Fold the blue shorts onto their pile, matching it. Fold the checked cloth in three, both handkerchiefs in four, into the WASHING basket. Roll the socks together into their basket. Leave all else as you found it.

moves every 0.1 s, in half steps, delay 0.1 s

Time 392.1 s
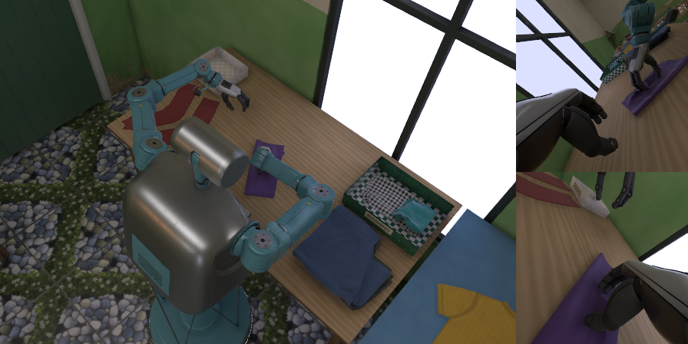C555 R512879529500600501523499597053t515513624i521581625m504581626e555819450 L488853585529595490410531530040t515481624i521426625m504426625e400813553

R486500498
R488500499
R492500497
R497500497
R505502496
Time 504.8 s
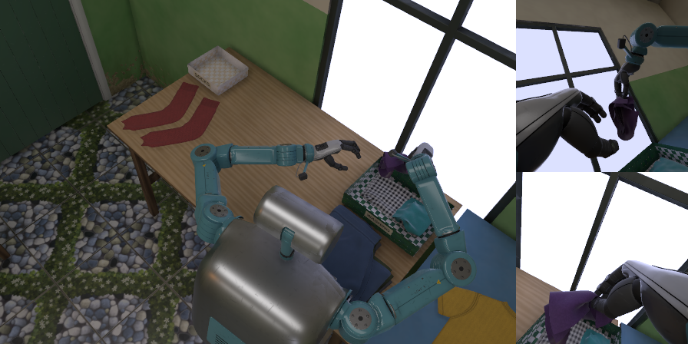C555 R629798477490592537574482565000t517540624i521555625m505555624e635789378 L583808482582557490443576469046t515484624i521423625m504423625e461819491

R502496499502508508500 L513492472520490482500t500502500i500499500m500499500e528560480
R502496499502508510500 L516492473519490480500t500501500i500499500e532558479
R502496499502508510500 L518492472519492480500t500501500i500499500m500499500e537558474
R502496499502508508500 L519492474518492483500
R502496499503506505500 L519492474517492484500
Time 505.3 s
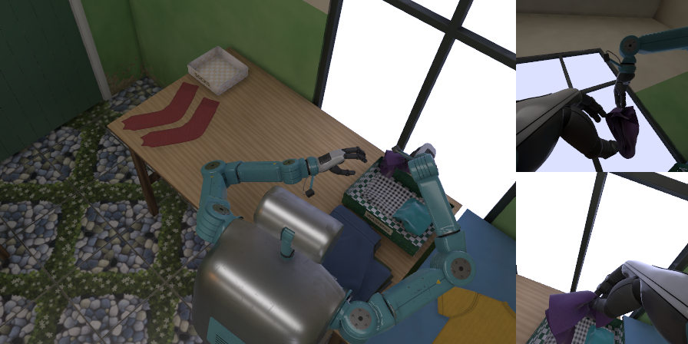C555 R630797476485591540579487559000t517540624i521555625m505555624e635789378 L588806476590543506459589480049t515485624i521422625m504421625e469835486

R502496499503504505500 L515494480514494487500
R502498499503504505500 L511496486511494491500
L507498492
hold
hold
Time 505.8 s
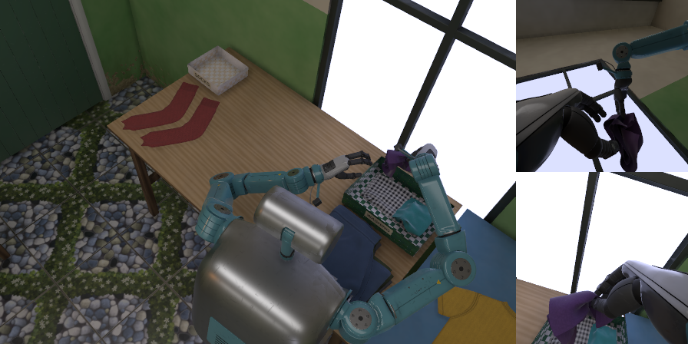C555 R630796476483589542582489556000t517540624i521555625m505555624e635789378 L591804472593534515468594487049t515485624i521421625m504421625e476844480

hold
hold
hold
hold
L508500498504496498500t500501500i500499500m500499500
L520498495505490496500t500503500i500497500m500498500
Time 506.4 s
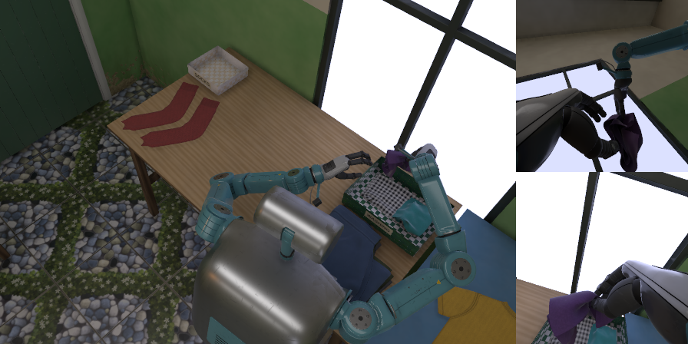C555 R630796476483589542582489556000t517540624i521555625m505555624e635789378 L591804472593533515468594487049t515485624i521421625m504421625e477845480

L530496493505486496500
L536494492506482495500m500498500
L539494493508478494500t500502500i500498500m500498500
L540496495510476493500t500502500i500498500m500497500
L536496497508480494500m500498500
